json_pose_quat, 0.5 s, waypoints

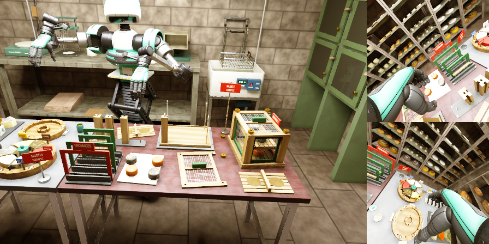R 520 -204 411, 0 0 -100, 100 -1 0, 96, tips 15 -12 123, 21 106 124, 4 106 125, -13 107 122, -28 104 102. L 534 311 303, 5 -4 -100, -99 -14 -4, 49, tips 15 -15 124, 21 -78 125, 4 -78 125, -12 -79 122, -27 -81 110. Base. Camera 1572 832 766, -85 -23 -47, -27 96 3
{"right": {"position": [0.520, -0.204, 0.411], "rotation": [0.001, -0.710, -0.704, 0.000], "gripper": 0.096, "thumb": [0.015, -0.012, 0.123], "index": [0.021, 0.106, 0.124], "middle": [0.004, 0.106, 0.125], "ring": [-0.013, 0.107, 0.122], "little": [-0.028, 0.104, 0.102]}, "left": {"position": [0.534, 0.311, 0.303], "rotation": [0.002, -0.754, 0.656, -0.031], "gripper": 0.049, "thumb": [0.015, -0.015, 0.124], "index": [0.021, -0.078, 0.125], "middle": [0.004, -0.078, 0.125], "ring": [-0.012, -0.079, 0.122], "little": [-0.027, -0.081, 0.110]}, "base": [0.000, 0.000, 0.000]}

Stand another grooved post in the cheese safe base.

{"left": {"position": [0.540, 0.228, 0.298], "rotation": [0.003, -0.747, 0.664, -0.023], "index": [0.021, -0.079, 0.125], "middle": [0.004, -0.079, 0.125], "ring": [-0.012, -0.078, 0.122]}}
